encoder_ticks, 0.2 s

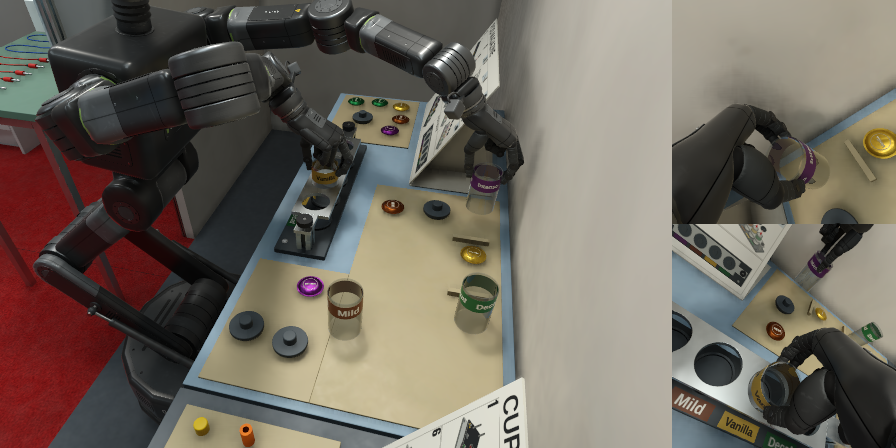R joints 120 14 -108 124 -113 79 -65, 398 13 97, 0 3 -100, 100 0 0, 48, tips 15 13 124, 23 77 125, 6 77 125, -10 43 55, -22 42 50. L joints 106 1 -107 39 84 -59 45, 725 25 125, 0 0 -100, -100 -1 0, 48, tips 16 -15 125, 24 -79 125, 6 -79 125, -10 -43 56, -22 -42 51. Torso joints 224. Base. Camera 631 -805 660, -19 74 -65, 97 25 0
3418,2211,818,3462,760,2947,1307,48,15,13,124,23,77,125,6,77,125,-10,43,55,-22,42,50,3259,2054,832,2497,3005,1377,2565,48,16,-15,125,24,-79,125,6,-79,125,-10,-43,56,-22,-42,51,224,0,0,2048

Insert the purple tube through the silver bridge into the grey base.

3416,2214,816,3464,757,2943,1302,34,19,60,109,21,52,119,6,54,118,-10,42,56,-22,42,50,3258,2054,832,2497,3005,1377,2565,34,18,-60,109,22,-54,120,6,-56,117,-11,-43,55,-21,-41,51,224,0,0,2048
